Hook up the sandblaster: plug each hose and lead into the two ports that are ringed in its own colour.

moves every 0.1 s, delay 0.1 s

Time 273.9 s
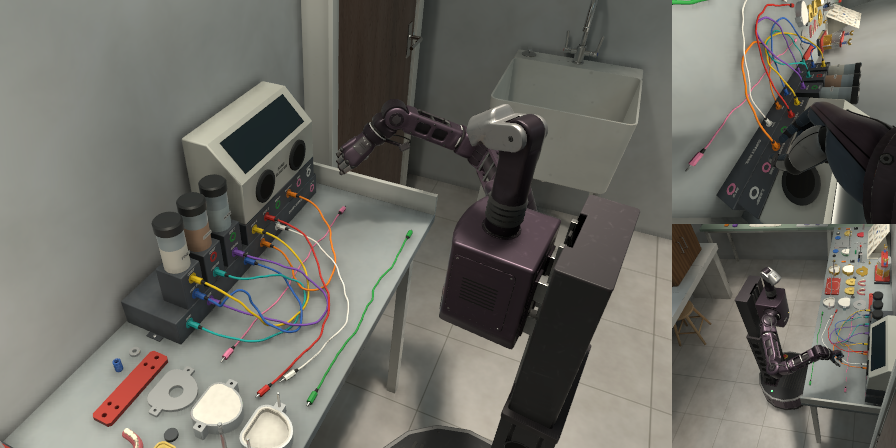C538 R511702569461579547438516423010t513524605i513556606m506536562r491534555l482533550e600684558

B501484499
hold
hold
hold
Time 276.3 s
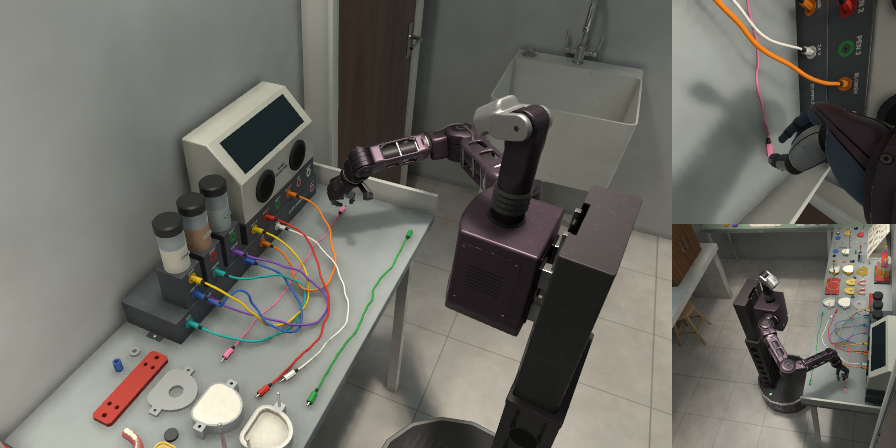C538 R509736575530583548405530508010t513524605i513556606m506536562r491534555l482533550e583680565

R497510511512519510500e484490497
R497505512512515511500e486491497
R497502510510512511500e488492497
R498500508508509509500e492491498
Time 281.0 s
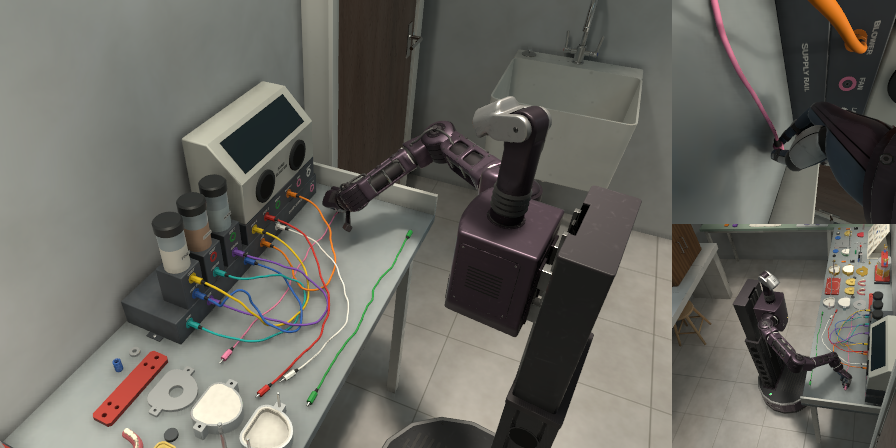C538 R505745582529576558411500545001t513530604i513550606m506537554r492534549l482534544e570677561

R511457506499495499500r500501499l500501499
R518456514499494499500t501514495e536474509
R521455518499493499500t501516494i502482493e539475507
R520453518500491498500t502514495i502484494
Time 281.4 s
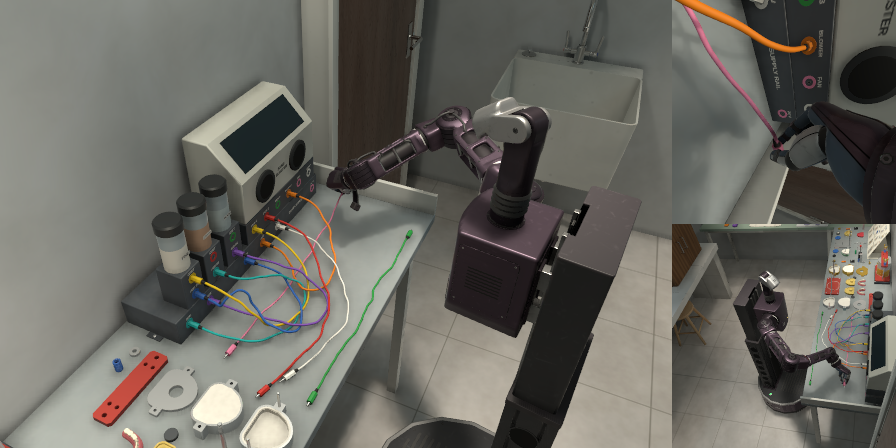C538 R510726585525576560407502537002t513529605i514550606m506538553r492536547l482535542e584665565

R518452514501490498500
R514450510502489498500
R511448507503489499500
R507448503505488499500e524486497
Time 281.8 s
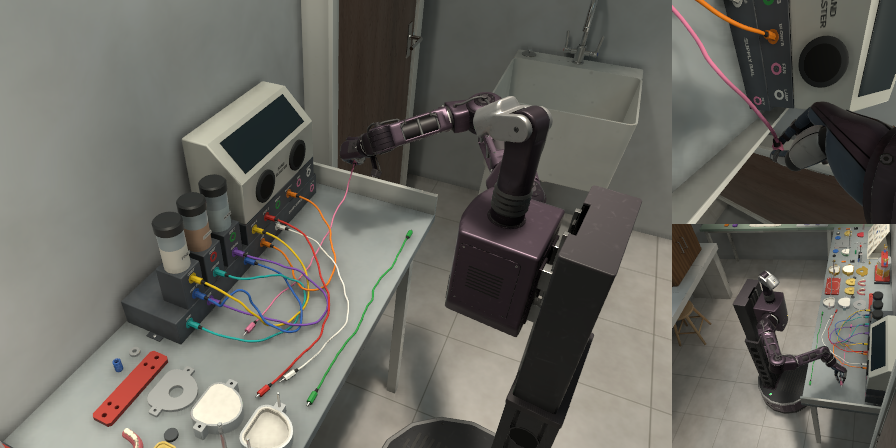C538 R517708591519575563403504524002t513529605i514550606m506538553r492536547l482535542e596660565

R506448500505488499500e520485496
R505447500505488499500e518488496
R505447500505488499500e516488495
R505447500505488500500
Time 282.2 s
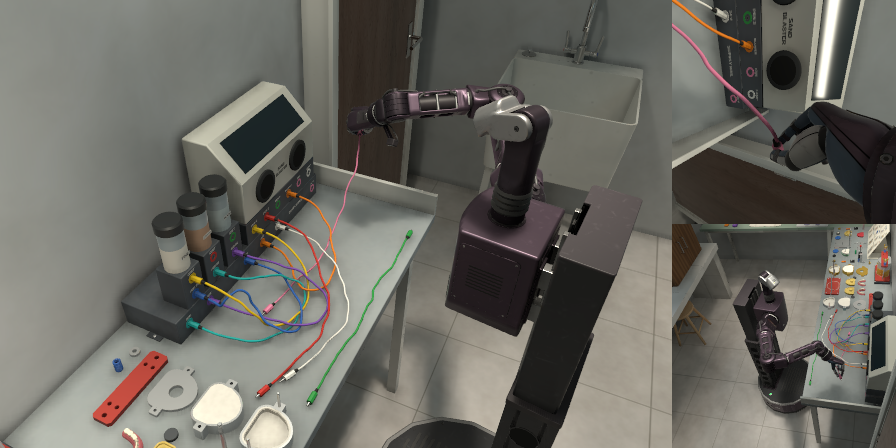C538 R519685592507570571400503507002t513529605i514550606m506538553r492536547l482535542e605654564

R505447500505487500500
R506447501505487500500
R506446501505488501500t502516494i503483493
R505447500505488501500t502519493i503480492
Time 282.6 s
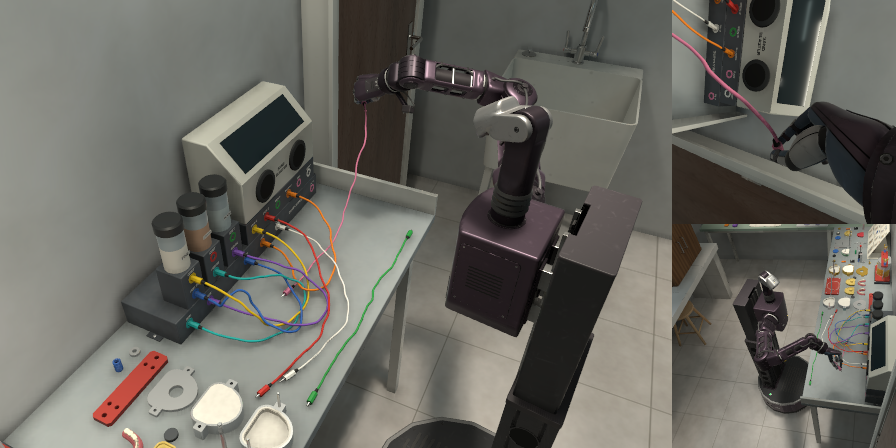C538 R521662593493565576401504488002t513529605i514550606m506538553r492536547l482535542e610649562

R505447500505488501500t502514495i501484494e501486495
R505447500505487501500t503515494i500482493e499483494
R505448500505487501500t503518493i503480492
R505447500505487501500t503521491i504477490
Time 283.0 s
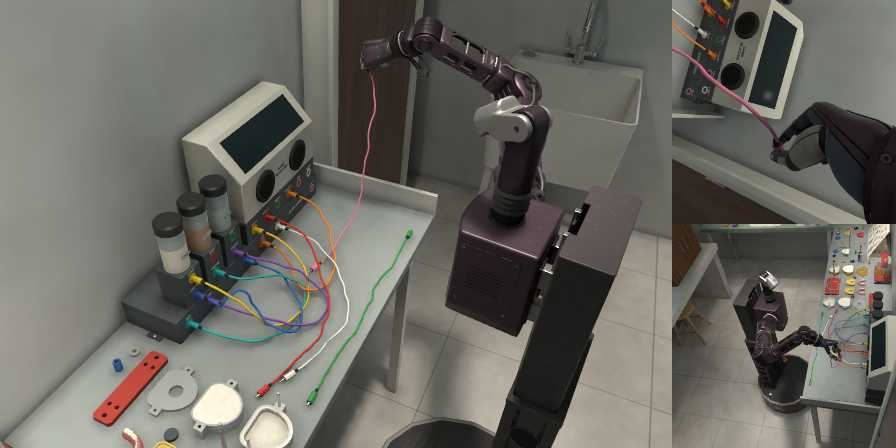C538 R523639594478560577405503470002t513529604i514550606m506538553r492536547l482535542e610643560

R504464500504487500500t503524490i504475488
R502493499503487497500t504526488i506472486
R500521498501489495500t504529486i506470484
R498541498499494494500
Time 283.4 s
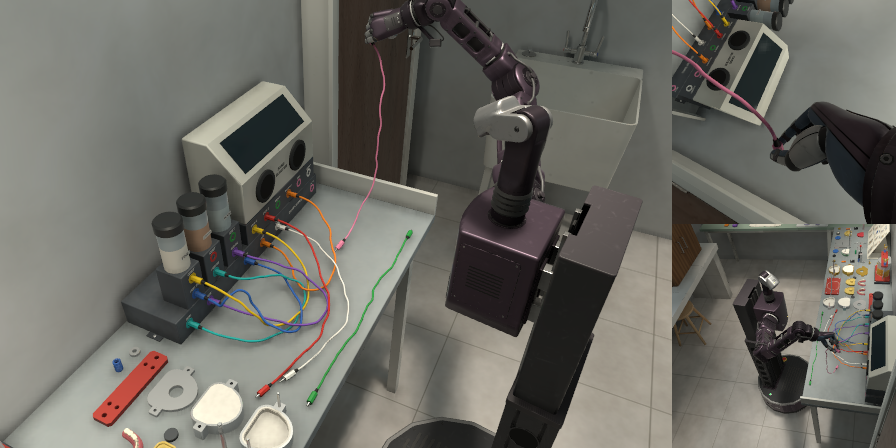C538 R524625594463556574413506452002t514529604i513549606m506538553r492536547l482535542e608639558

R496550497498497493500e511519506
R495553495498497493500t503525488i505473486e510518505
R496553495499497493500t503523490i505476488r500501499e508519505
R496552496499497493500t503525489i505474487e507518504
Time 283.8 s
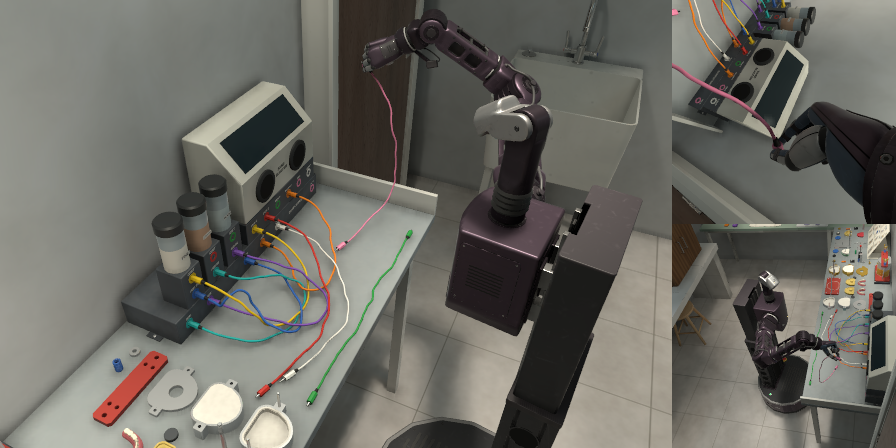C538 R523645593463561570417513445001t514529604i513549606m506538553r492536547l482535542e611647561

R496552496498498493500t503523490i505475488e504516504
R496552496498498493500t501514495i503484494e504515503
R497552496499497494500e503514503
R496552495499497494500t501514495
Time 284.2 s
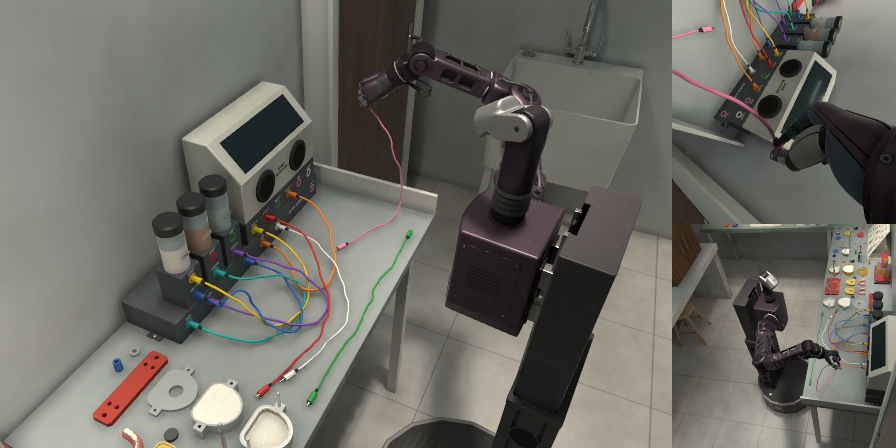C538 R522668592468566568421521442002t514529604i513549606m506538553r492537546l482535542e613654563

R496552495499498493500
R496552496499498493500
R495552497499497493500
R493552498500497494500
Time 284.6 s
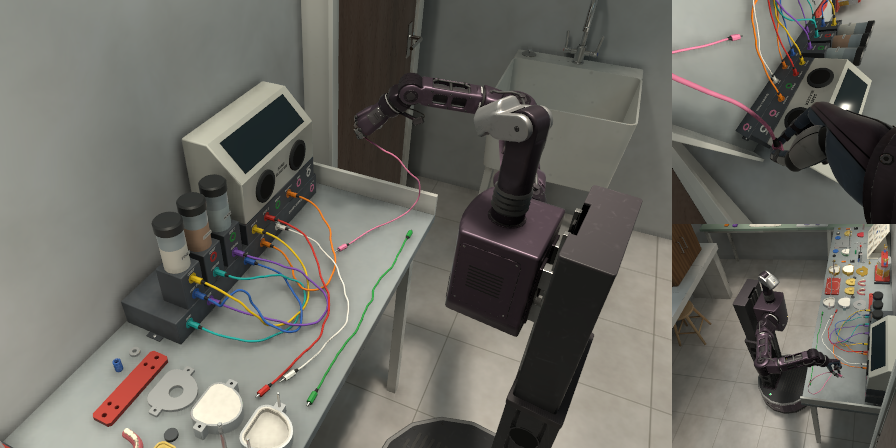C538 R520691590472570566425527439002t513529604i514549606m506538553r492537546l482535542e612659564

R489551500501496495500e485506503
R485549502501495496500t502516494i502483493
R482547504501494497500t503519493i503480492
R479548506502492497500t503522491i504478490
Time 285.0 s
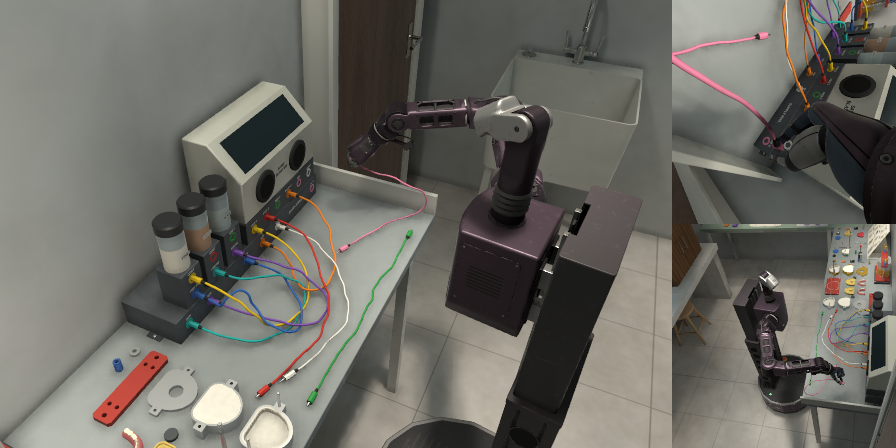C538 R516713591474572565432533435002t513529604i514549606m506538553r492537546l482535542e605663565

R476545508503490498500t503524489i505475488
R475542509503487498500t503527487i506473486
R477535509504485497500t503529486i506470484
R481524509504486498500
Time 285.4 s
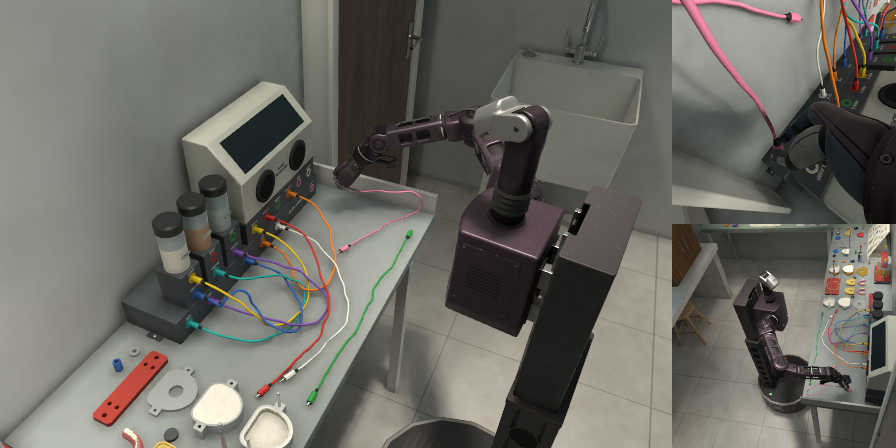C538 R505734595467571562443538427001t514529604i513549606m506538553r492537546l482535542e591671566

R484514507503488499500
R485509506503490499500t502522491i504477490
R487506505502493499500t501514495i502485494
R491503503
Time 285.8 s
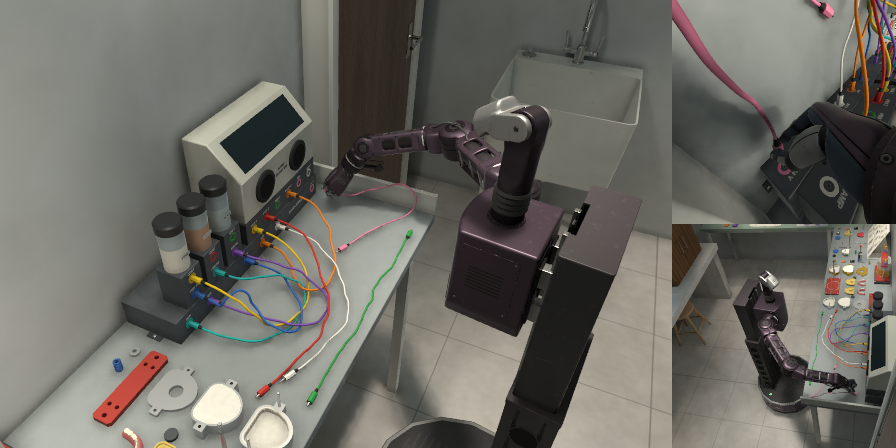C538 R497742598458569559459543420002t513529604i513549606m506538553r492537546l482535542e579679564

R495500501
hold
R500499499
hold
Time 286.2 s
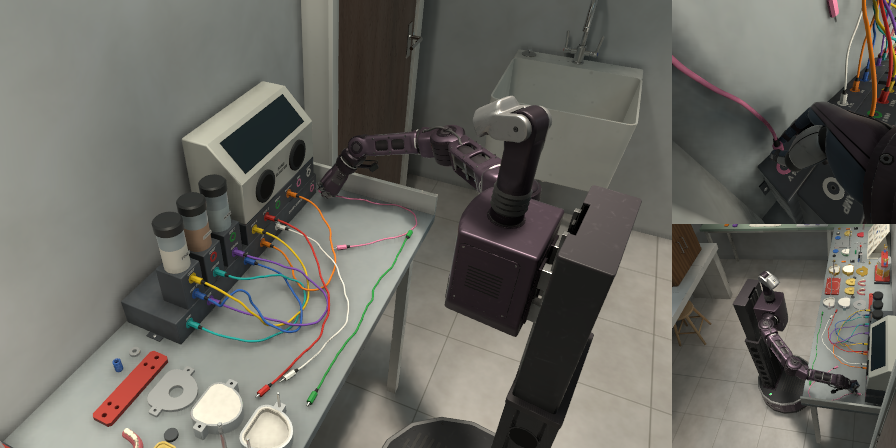C538 R495743600457569558461544419002t513529604i513550606m506538553r492537546l482535542e575681563

hold
hold
hold
hold
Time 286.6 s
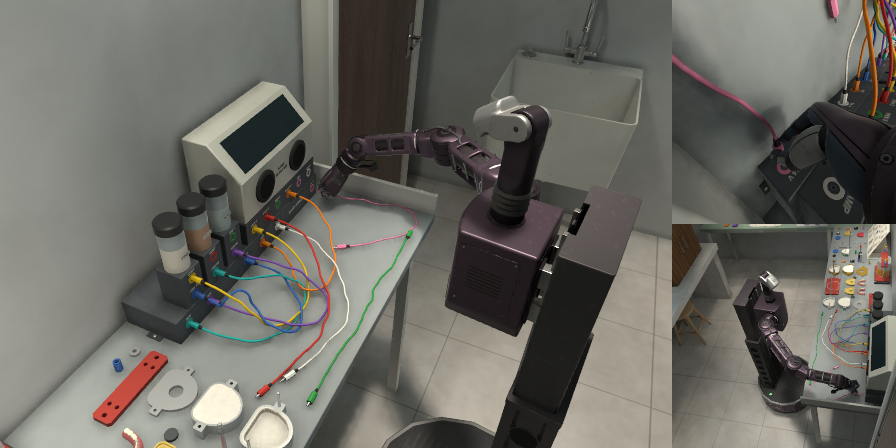C538 R495743600457569558461544419002t513529604i513550606m506538553r492537546l482535542e575682563

R498499500500499500500
R495499501500499499500
R494499500500499498500
R495499500
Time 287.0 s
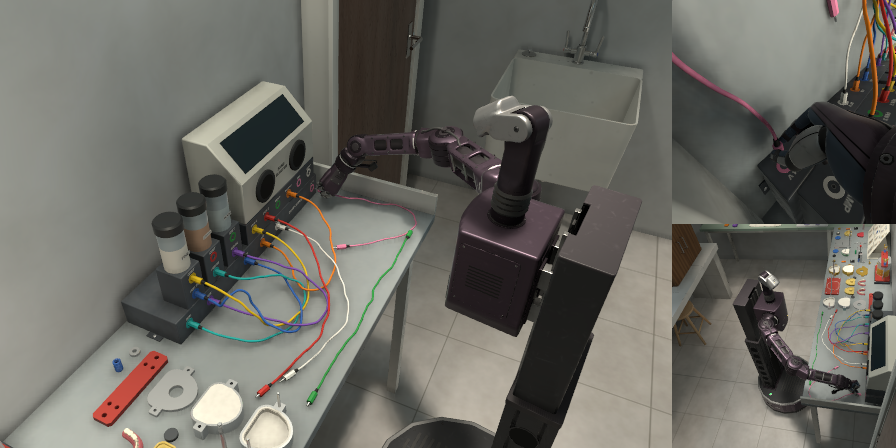C538 R493743600457570557462544418002t513529604i513550606m506538553r492537546l482535542e572682562

R495499500500499499500
R496499501
R497498501
R497498501
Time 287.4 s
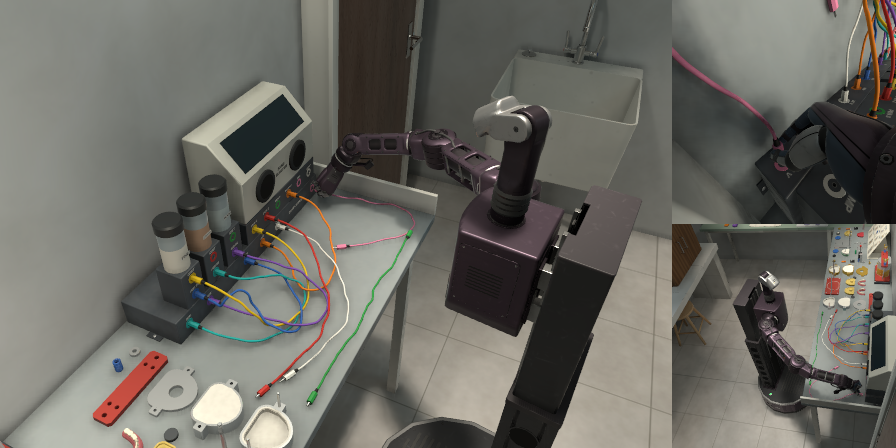C538 R491743601457570557464544418002t514529604i513550606m506538553r492537546l482535542e569683560

hold
Rt500517494i503481493
Rt501520492i504479491
Rt501522490i505476489
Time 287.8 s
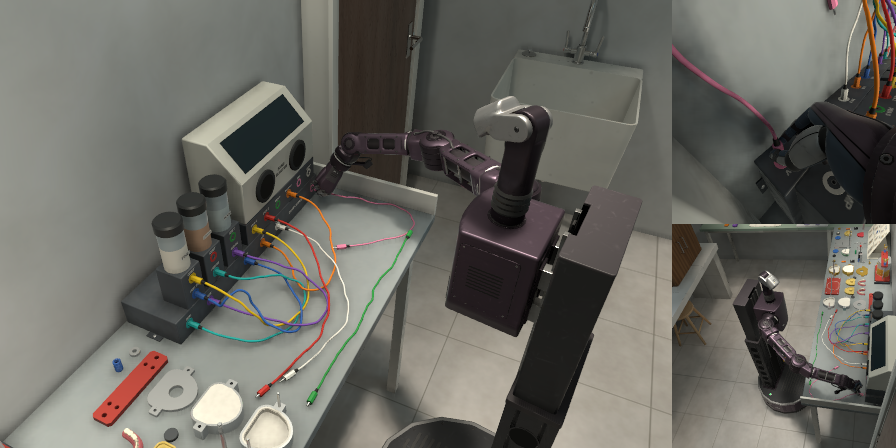C538 R491743601457570557464544418002t514529604i513550606m506538553r492537546l482535542e568683560

Rt502526488i506472486
R498499500t502529486i506470484
R497499501t502528486
R496499501
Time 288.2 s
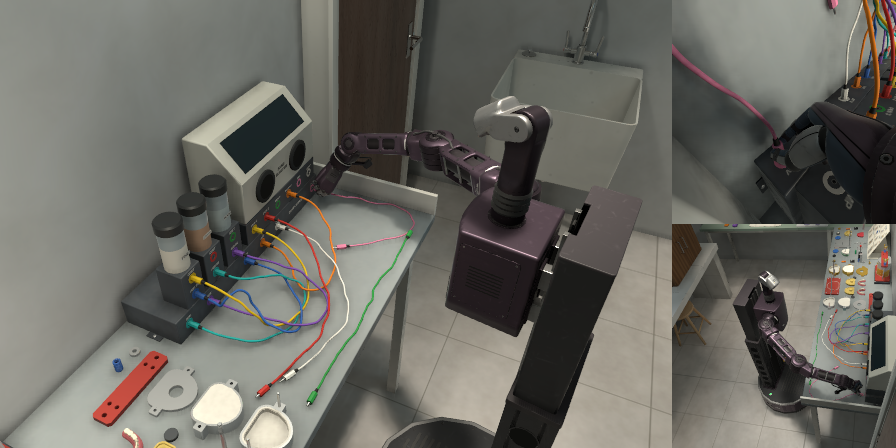C538 R490743602457570557464544418001t514530604i513549606m506538553r492537546l482535542e567683559

R496499501
R496499501
R495499502
R494499502
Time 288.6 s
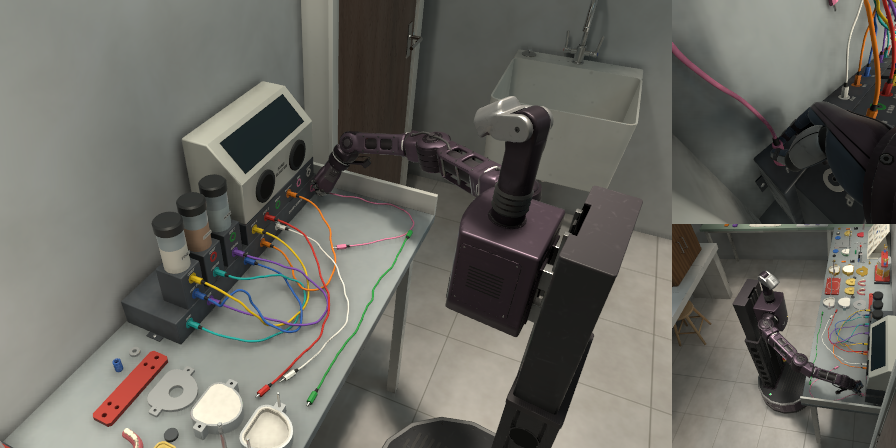C538 R490743602457571557464544418001t514530604i514550606m506538553r492537546l482535542e565684559

R494499502
hold
hold
hold
R498499501t500514495i502483494
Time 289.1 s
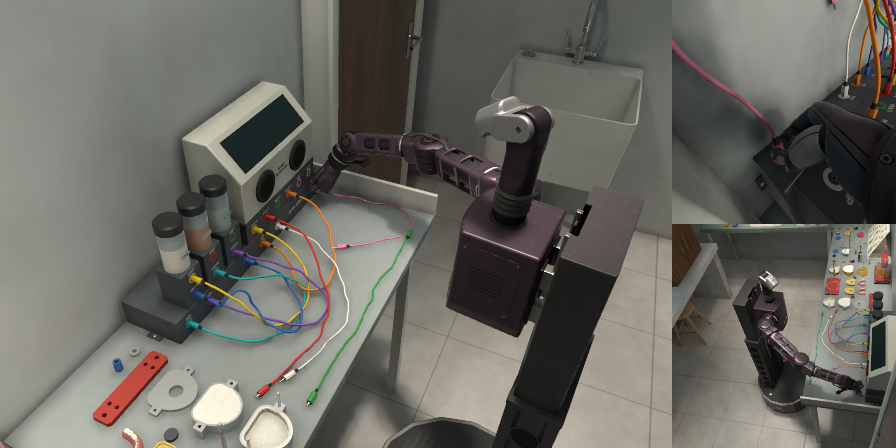C538 R489743603457571556464544418001t515530604i514550606m506538553r492537546l482535542e563685557

R499499500t499500500i500499500
R499499500t500498500i500502500
Rt500496500i500504500
Rt500493500i500506499m500500502r500499501l500500501
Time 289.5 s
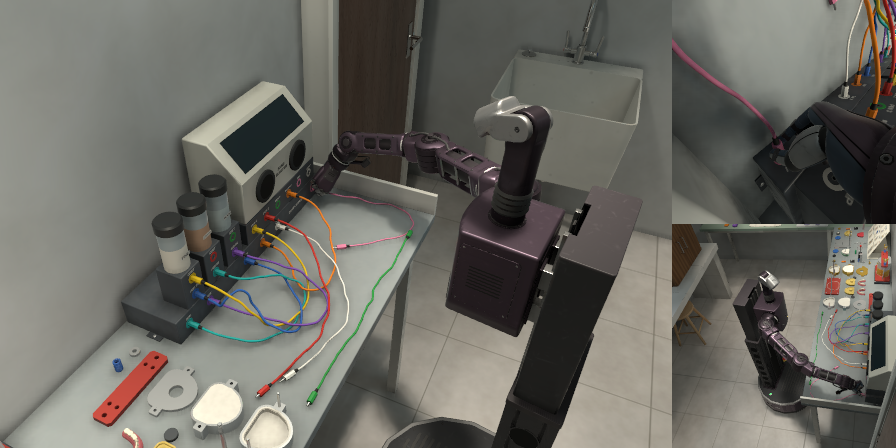C538 R489743603457570557464544418004t515529604i513552607m506538553r492537546l482535542e564684558

R501499498t499493500m500497504r500497503l501498504
R505499496500501500500t498497500i499502499m500499506r500499504l500499503
R508499495500502500500m500500505r500498504l501498505e513493507
R509500495m500501505r500499505
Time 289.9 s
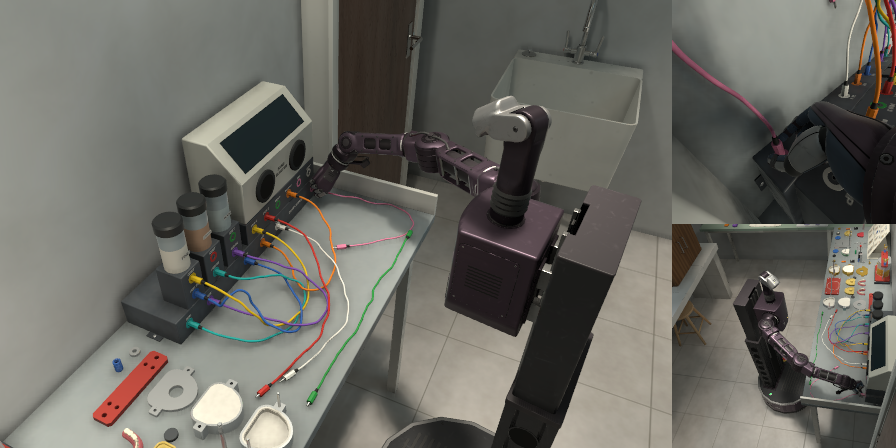C538 R489743602457570557463544418012t514522604i513557606m506536556r492534549l482534545e566684559

R509500494500502500500i500499500l500499503
Rr500501503
Rm499500502r500500502l500500501
Rl501500501
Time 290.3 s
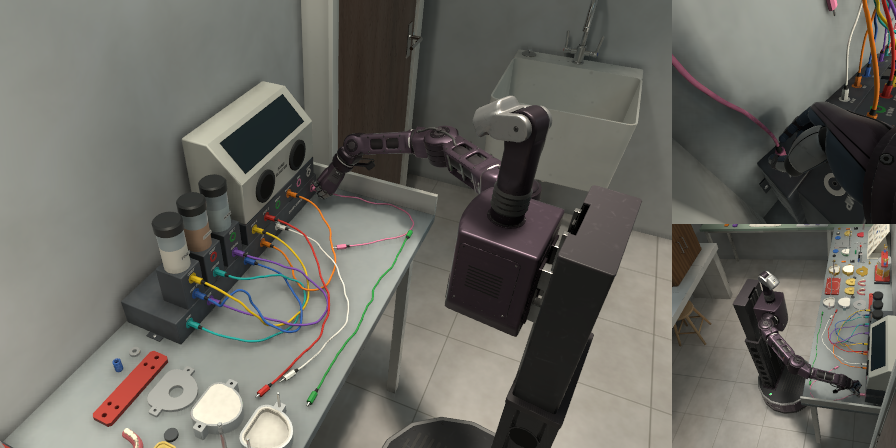C538 R493743601459570558461544419011t513523604i513556605m506536561r492533554l482533549e571681561

Rr500500501
Rt500504500i500494500l500500501
R501499498
R502499497i501494500
Rt500503501i501494500
